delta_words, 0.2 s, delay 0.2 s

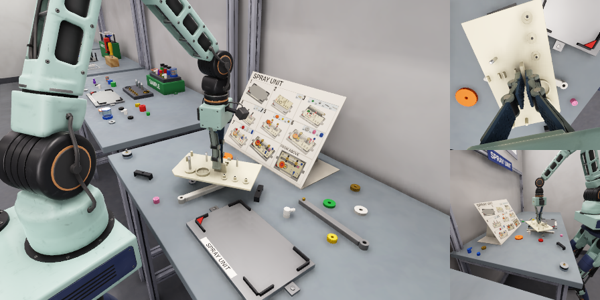R -26 422 723, 0 100 0, -34 -1 -94, 5. Base. Camera 525, -1 47 88, 100 1 0

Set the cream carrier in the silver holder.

R right 41 down 2 near 92 cw 19 close 5
